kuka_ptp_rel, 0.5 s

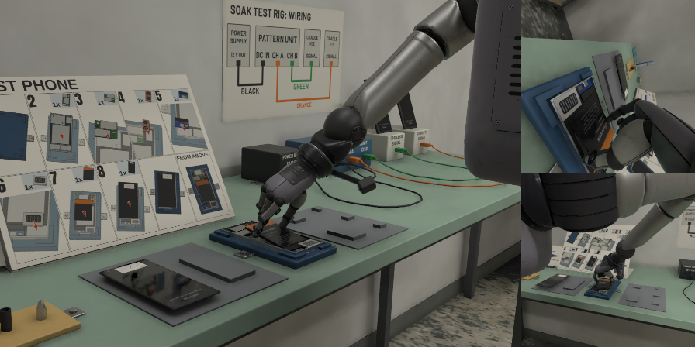R joints 110 37 36 110 -103 -1 -23, 478 -31 33, 45 5 -89, -7 100 2, 35, tips 12 6 105, 13 71 105, 5 37 53, -9 36 47. Torso joints 764. Base. Camera -155 598 310, 71 -68 -21, -69 -73 2

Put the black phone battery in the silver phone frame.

PTP_REL {A1 0.03, A2 -0.04, A3 -0.05, A4 -0.01, A5 0.03, A6 0.05, A7 0.00}
GRIP(41.8)
SET_thumb({thumb_x -1.1, thumb_y -25.5, thumb_z 2.4})
SET_index({index_x -1.2, index_y 25.2, index_z 2.9})
